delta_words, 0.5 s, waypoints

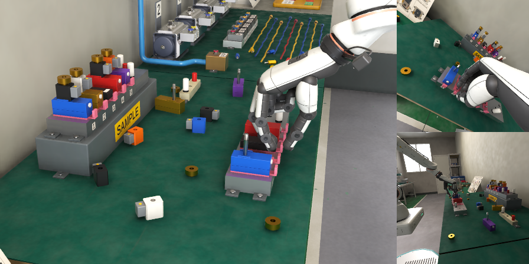R 169 436 925, -2 100 2, -97 -2 24, 11, tips 21 50 176, 34 82 178, 9 83 178, -14 59 85, -31 57 77. Base. Camera 517, 1 41 91, 100 -2 0

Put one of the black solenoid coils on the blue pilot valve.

R right 2 up 2 tipaway 0 open 1t500500500i500501500m500500500r500499508l501499506 B500500500
